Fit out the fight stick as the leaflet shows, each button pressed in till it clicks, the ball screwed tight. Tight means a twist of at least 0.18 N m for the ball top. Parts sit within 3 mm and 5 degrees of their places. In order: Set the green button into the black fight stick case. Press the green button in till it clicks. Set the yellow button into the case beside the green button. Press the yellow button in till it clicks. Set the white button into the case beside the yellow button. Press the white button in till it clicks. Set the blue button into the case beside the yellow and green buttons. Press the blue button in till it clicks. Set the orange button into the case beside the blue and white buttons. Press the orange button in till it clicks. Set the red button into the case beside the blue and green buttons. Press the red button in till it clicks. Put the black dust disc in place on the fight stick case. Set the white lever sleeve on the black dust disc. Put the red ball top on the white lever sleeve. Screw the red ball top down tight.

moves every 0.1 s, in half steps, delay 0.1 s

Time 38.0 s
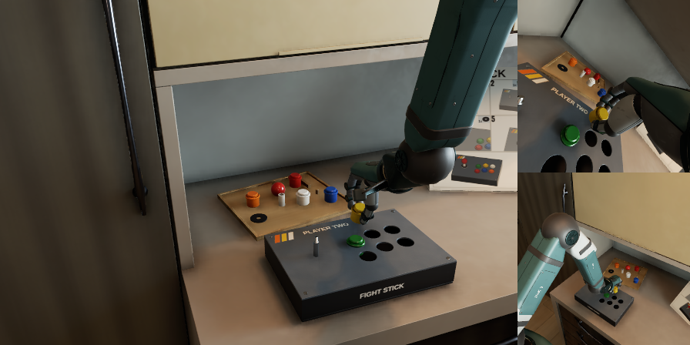C525 R545606433494596526482473595024t515527624i524566625m506566626e563481361

R519512483504502500500
R510508490
hold
hold
hold
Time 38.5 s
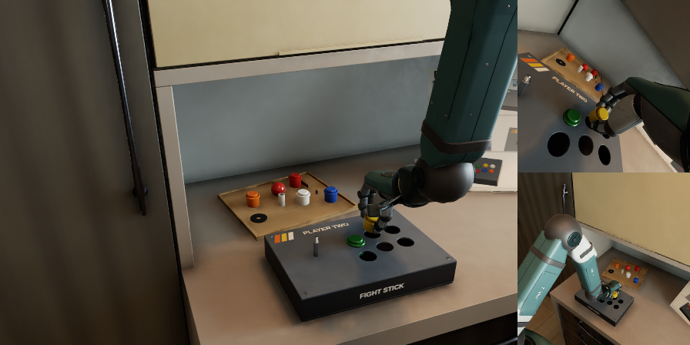C525 R548608430495596529483471594024t515527624i524566625m506566626e564482362

R500512500500496496500
R502522500500494492500
R502520496500496494500
R502510492500498496500
R500504494492498498500
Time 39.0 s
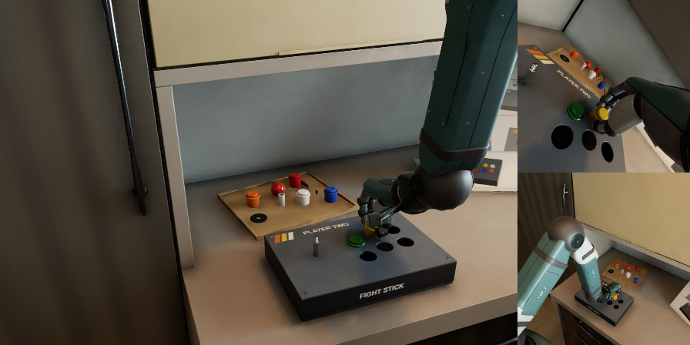C525 R549611429498596529479471594023t515528624i524566625m506566626e564484364

R500504502482500495500m500494498
R500506508474500495500
R498506510470498493500
R498506510472498493500
R498506508478498495500
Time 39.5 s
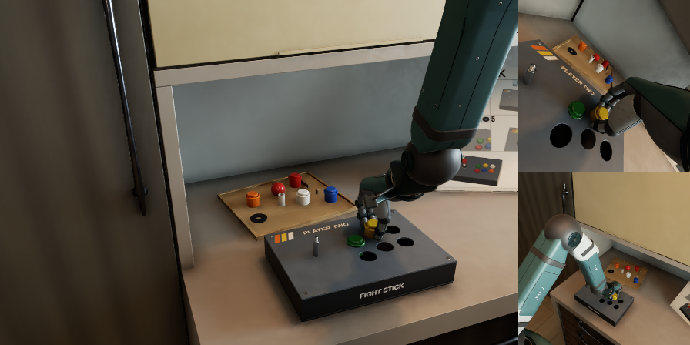C525 R549612430503600508477493597023t515528624i524566625m506566626e564482362

R500504506486500497500
hold
hold
R500502500
Rt500505499i500498500m500496498
Rt500502500i500499500m500499500
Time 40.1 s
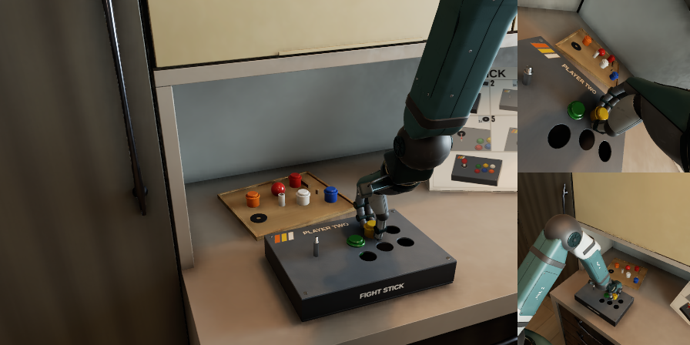C525 R549612430504600502477499597023t515527624i524566625m506565626e564482362

R500500500t500499500i500501500m500501500
R500498500t500496500i500503500m500503500
R500496500t500495500i500505500m500505500
R500494502t500492500i500509500m500510499
R500492502t500495500i500505500m500507499
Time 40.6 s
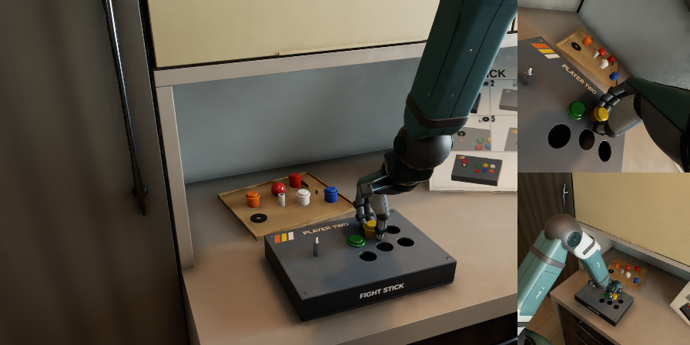C525 R549612430504600502477499597032t515523625i524570625m506570626e564481362

R500488500500502502500m500503499
R500484496500504504500
R505488478498506504500
R508496460496508506500
R506504464
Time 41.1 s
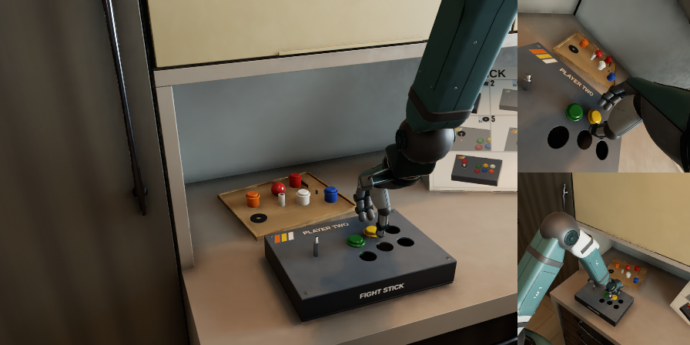C525 R549609427502600501480500598040t515519625i524574625m506575625e565478358

R503510480500504502500
R500518492
R500522498i500501500
R500530498
R502536496i499502501m500501501
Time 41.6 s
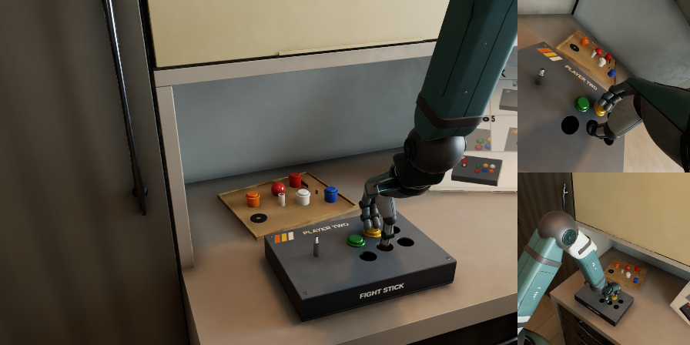C525 R549610424499600502483498599039t515519625i524573624m506574624e565479359

R502536494m500502502
Ri500504502
R502534494490500498500m501503503
Ri500505503m501504503
hold
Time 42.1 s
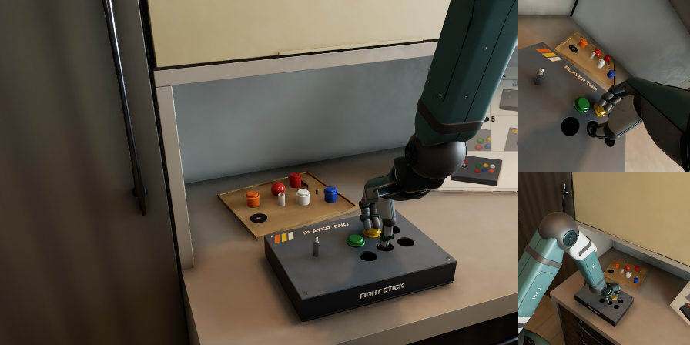C525 R549611424499600505483495598038t515519625i524572624m506572624e565479360

R502532494i500506503m501505503
R502516494i500507502
R502500496i500508502m501505503
R498494508m501504502
R493490522496500500500i500505500m501503501
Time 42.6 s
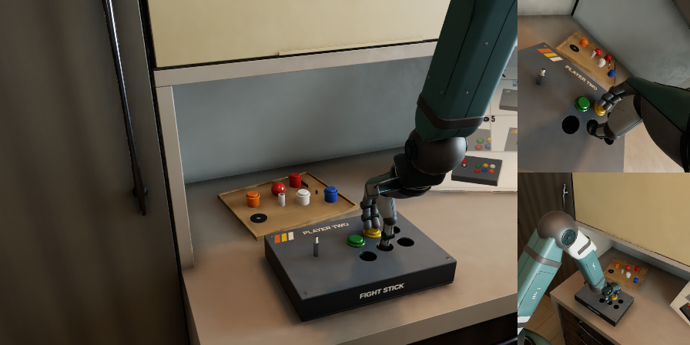C525 R549610424499600501483499599044t515519625i523579627m507577627e565478358

R484490541498502502500i500498499
R475496557500504504500i500496498m499498498
R469500575502504506500m499497498
R464502587502506508500
R460506590502506508500
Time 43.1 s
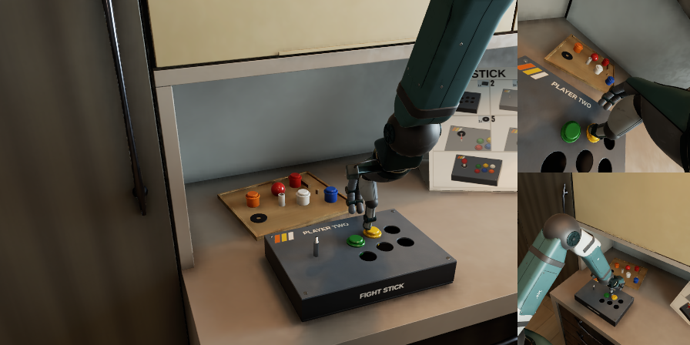C525 R542609440495600501486498599042t515519625i523576625m506576625e562484364

R460512590504506508500
R462514590504506508500
R462514590504506508500
R462514590504506508500
R462514588502506508500
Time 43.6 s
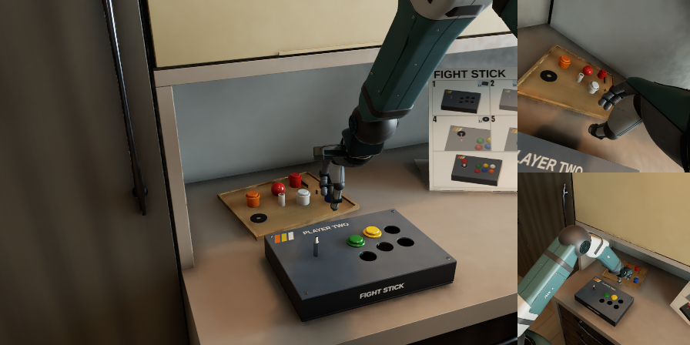C525 R532612464488599503492496600042t515519625i523576625m506576625e558499374

R467512577502506508500
R473510563504506506500
R480510547504504506500
R486510535
R493506520502502502500
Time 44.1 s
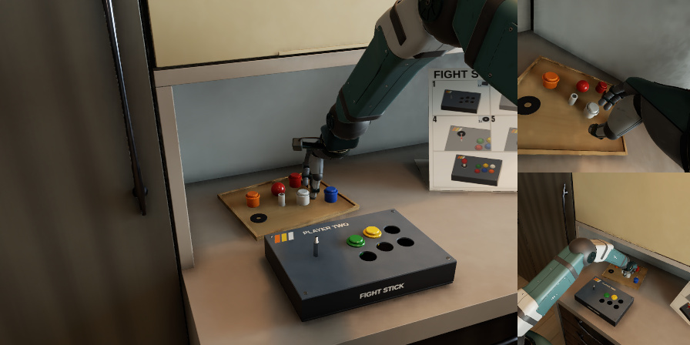C525 R525615480483599504496495600042t515519625i523576625m506576625e555512380

hold
hold
hold
R492508508500498500500
R483516513
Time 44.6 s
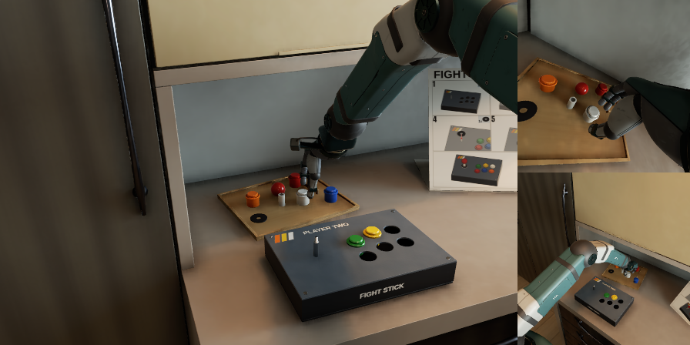C525 R524615481483598505496495600042t515519625i523576625m506576625e555514381

R483524513
R490524510t500505500i500496500m500495500
R496520504
R498516500t500505500i500496500m500495500
Rt500505500i500496500m500495500
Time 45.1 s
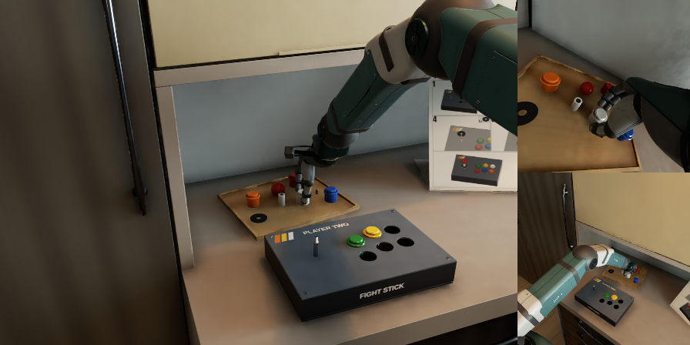C525 R521621483482598504496495600033t515523625i523572625m506571625e554520382

R500502500t500504500i500496500m500495500
Rt500505500i500496500m500495500
Rt500500499i500495500m500497500
Rt500502499i501500500m500499499
Rt500506499i500499500m500497499
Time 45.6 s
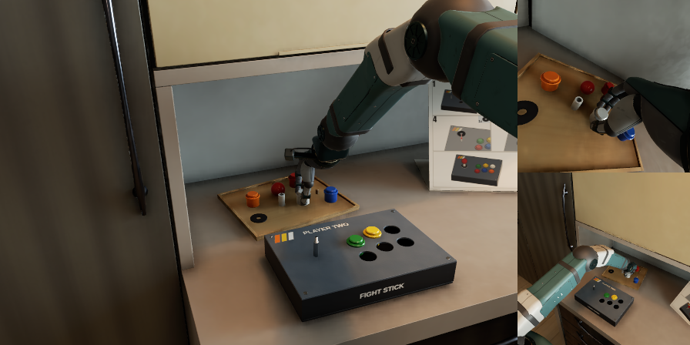C525 R521621483482598504496495600027t515525624i524567626m506566626e554521383

Rt500509498i500499499
R500498500m500497499
R500486500i499497499m500496498
R504472494t500506499
R517468477502500500500
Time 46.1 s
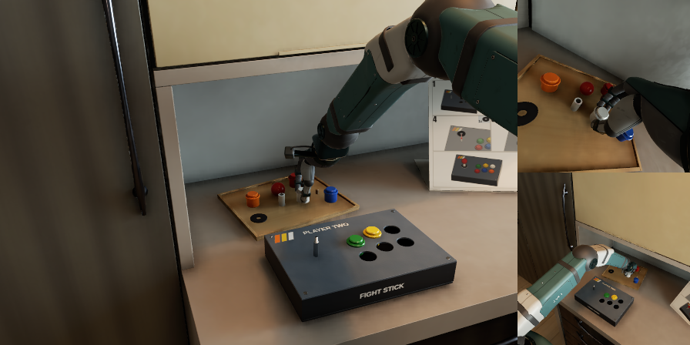C525 R522619483482598504496495600025t515528624i523568625m506567625e554518382

R530470457506500500500
R545472438510502500500
R553474424510502500500
R558476418510504498500
R558478418510504498500
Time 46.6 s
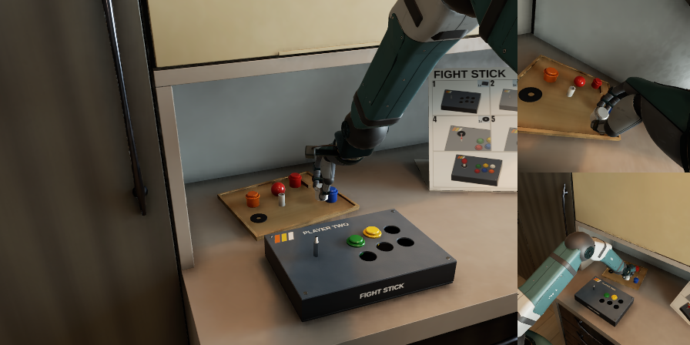C525 R533611467483598513498486599025t515527624i523568625m506567625e559499374

R558478420512504499500
R558480420512504499500
R558482418510506498500
R558486420510506498500
R551492428510506498500
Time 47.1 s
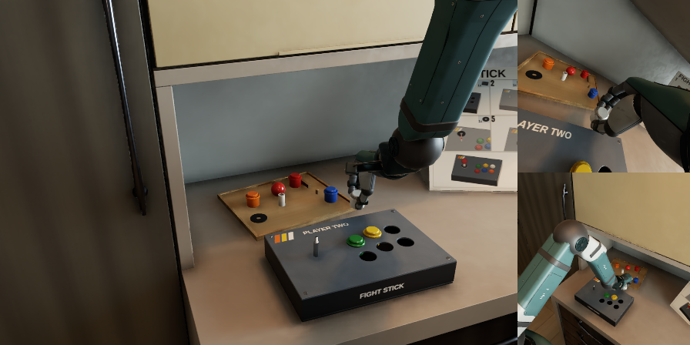C525 R549606446484596525502475597025t515527624i523568625m506567625e566485365

R545498438508506498500
R536504452506504498500
R528508463504504498500
R521512473504502498500
R515512481
